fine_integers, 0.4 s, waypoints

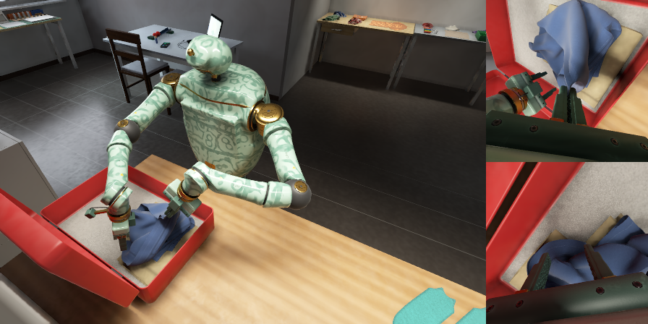R 622 -13 86, 15 -7 -99, -57 -82 -3, 57. L 500 113 197, 27 -49 -83, -2 86 -51, 3. Base. Camera 838 604 895, -65 -40 -65, -55 84 3
62249,-1350,8609,29661,-9343,2643,5706,50013,11259,19735,-1335,27774,-7586,301,0,0,0

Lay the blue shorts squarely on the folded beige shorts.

62448,-961,4298,29269,-9764,2683,5705,49982,11263,19762,-1337,27770,-7619,60,1,1,-1
